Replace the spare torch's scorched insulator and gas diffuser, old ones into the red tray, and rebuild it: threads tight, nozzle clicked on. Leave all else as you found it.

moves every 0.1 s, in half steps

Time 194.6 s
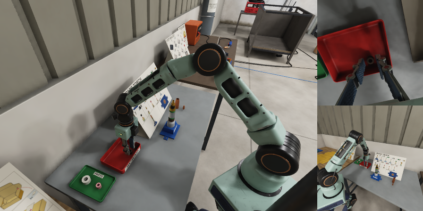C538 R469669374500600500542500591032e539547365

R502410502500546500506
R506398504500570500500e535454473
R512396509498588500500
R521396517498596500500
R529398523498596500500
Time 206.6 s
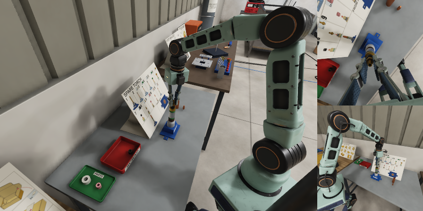C538 R522627416500600500587500549017e578522357

R500498500500388500500e515502515
R500498500502386500500
R500500500500388500500
R500500500500390500500
R500500500502388500500
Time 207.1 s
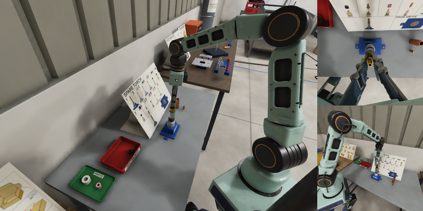C538 R522627416500600499501501600017e582523360

R500500500502388500500
R500500500500388500500
R500500500500388500500
R500500500502388500500
R500500500502388500500
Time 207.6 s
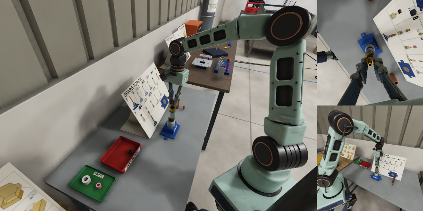C538 R522627416500600500414500551017e585524363

R500500500500388500500e521508521
R500500500500388500500
R500500500500390500500
R502500500500388500500
R502500500500386500500e525514529
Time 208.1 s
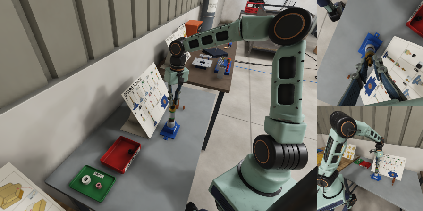C538 R522627416500600500413500451017e590526369

R502500500500408500500e532518537
R502500500500454500500
hold
hold
R502500500500500500512
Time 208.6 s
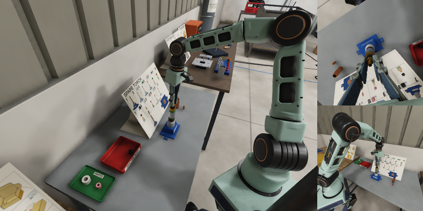C538 R522627416500600500440499420017e594529374

hold
hold
hold
R500500500500506500500
R500500500500542500500
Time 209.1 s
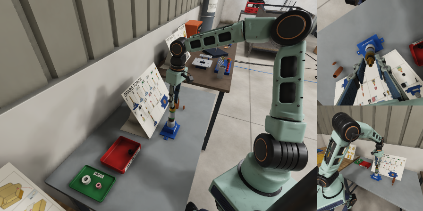C538 R522627416500600500439500420029e594528373

R498500500500586500500
R498500500500608500500
R500500500500612500500
R500498500500610500500
R500498500500612500500
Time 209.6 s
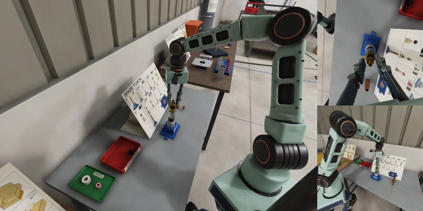C538 R522627416500600500400500501029e588525367

R500500500500612500500
R500500500500612500500
R500500500500612500500
R500500500500610500500
R500500500500612500500
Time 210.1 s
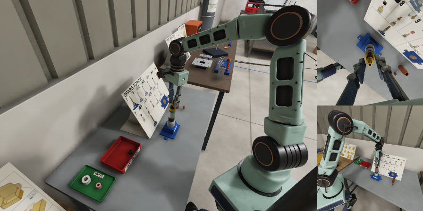C538 R522627416500600500451500587029e584523362

R500500500500612500500
R500500500500612502500
R500500500500610502500
R500498500498612500500
R500500500498614500500
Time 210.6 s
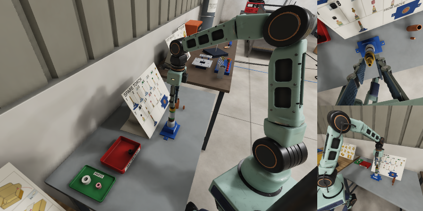C538 R522627416500600500542500591029e580522359

R500500500500612500500
R500500498500610500500
R498500500500612500500
R500500500498612500500
R500500500498612502500
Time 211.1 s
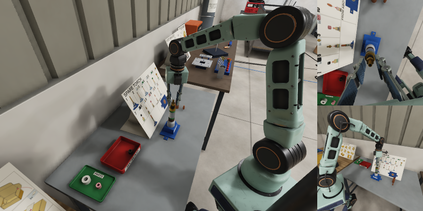C538 R522627416500600500600500509029e577522356

R500500500500610500500
R500500500500610500500e496500496
R500500500500612500500
R500500502500612500500
R498500500500612500500
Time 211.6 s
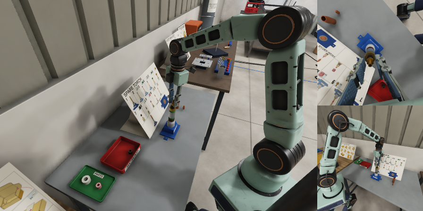C538 R522627416500600500549500413029e575522354

R500500500498612500500
R500500500498612500500
R500500500500612500500
R500500500500606500480
R500498500500570500500
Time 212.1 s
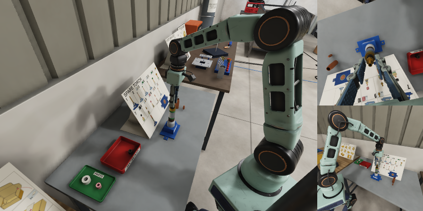C538 R522627416500600500450500413029e572522352

R500500500500526500500
hold
hold
hold
R500500500500494500500
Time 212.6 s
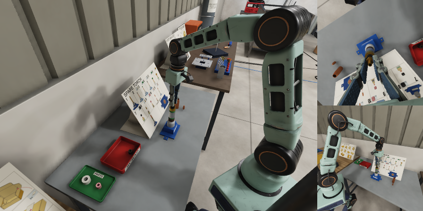C538 R522627416500600500440500420017e572522352

R500500500500458500500
R500500500502414500500
R500500500502392500500
R500500500502390500500
R500500500502388500500
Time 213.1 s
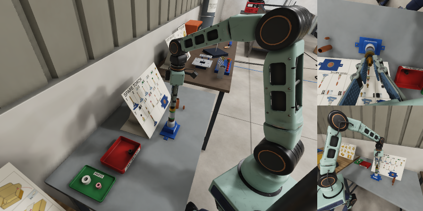C538 R522627416500600500510500400017e574522353

R500500500502388500500
R500500500502388500500
R500500500500388500500
R500500500500386500500
R500500500502388500500
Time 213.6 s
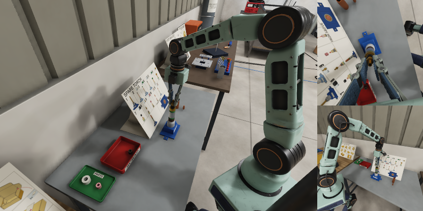C538 R522626416500600500591500459017e576522355

R500500502502390500500e517502513
R500500502500386500500
R500500502500386500500
R500500502502388500500
R500500502502390500500
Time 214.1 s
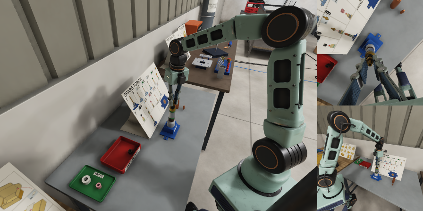C538 R522626416500600500582500558017e580523358

R500500502502388500500
R500500500502386500500
R500500500502388500500
R500500500500388500500
R500500500500388500500
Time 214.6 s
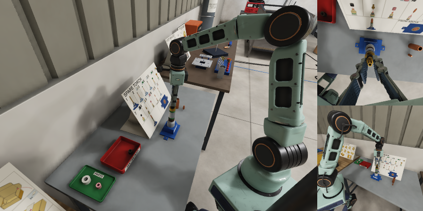C538 R522626416500600499490501600017e583523361

R500500500502388500500
R500500500502388500500
R500500500502388500500e519506519
R500500500500388500500
R500500500500386500500
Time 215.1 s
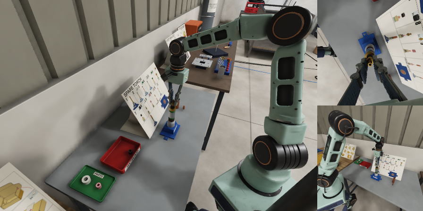C538 R522626416500600500409500541017e587525365

R500500500500388500500
R500500500500390500500
R502500500500390500500
R502500500500390500500
R502502500500394500500e527516531
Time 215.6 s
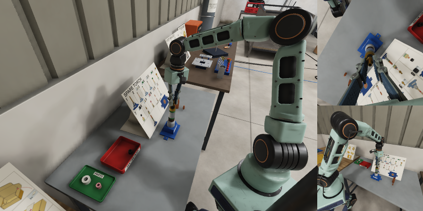C538 R522626416500600500418500442017e592527371

R502502500500430500500
R502502500500472500500
hold
hold
R502502500500502500512
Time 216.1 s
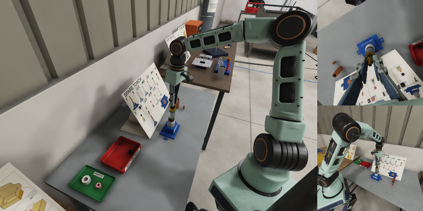C538 R522626416500600500441499419017e594529374

hold
hold
hold
R500500500500504500500
R500500500500534500500
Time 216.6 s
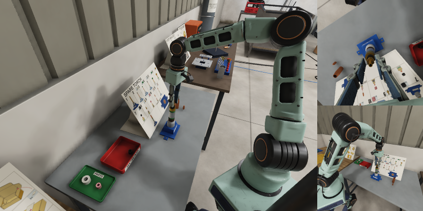C538 R522626416500600499440500420029e594529374

R500500500500572500500
R498498498500590500500
R500498498500592500500
R500500500500592500500
R500500502500588500480
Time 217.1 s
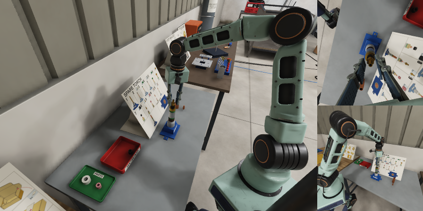C538 R522626416500600500401500486029e590526368

R500500502500558500500
R500500500500522500500
R500500500500504500500
hold
hold
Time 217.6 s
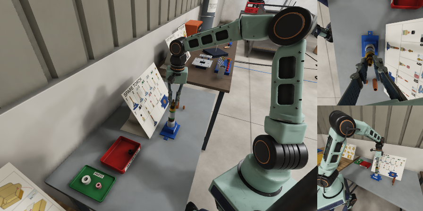C538 R522626416500600500401500512017e588525367

R500500498500494500500
R500500498500464500500
R500500500500428500500e517508517
R502500500500410500500
R502500500500408500500
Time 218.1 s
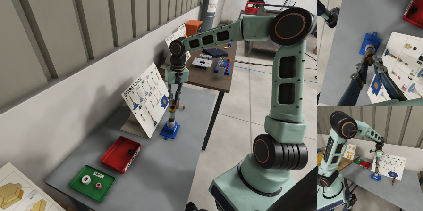C538 R522626416500600500405500468017e591526370

R502500500500408500500
R502500500500412500500e525518531
R502498500500442500500e523518529
R502496500500480500500e515512517
hold
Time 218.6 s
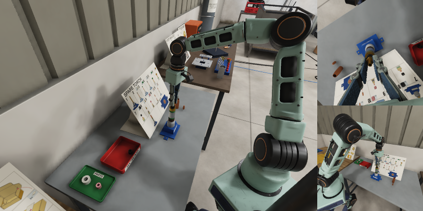C538 R522626416499600500441499420017e596530376

R502498500
hold
hold
R502478502500524498500
R502460508500550498500
R503460526500578500500
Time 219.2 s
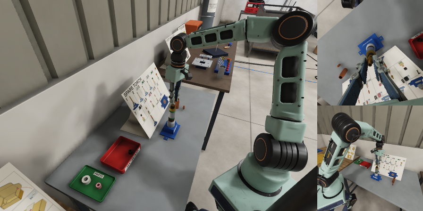C538 R522621417500600500427500432017e595529374

R508472550500600500500
R513488578500612500500
R516504595500612500500
R516526599500610500500
R516544593502614500500
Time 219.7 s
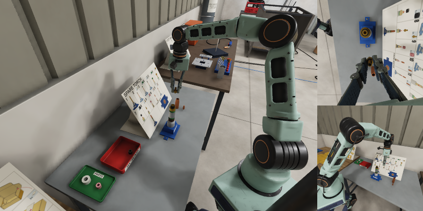C538 R526620437500600498403501524017e589533379

R513566578504614500500
R510584560504614500500
R506596538502610500500
R503604520502612502500e477528525
R500606506502612502500
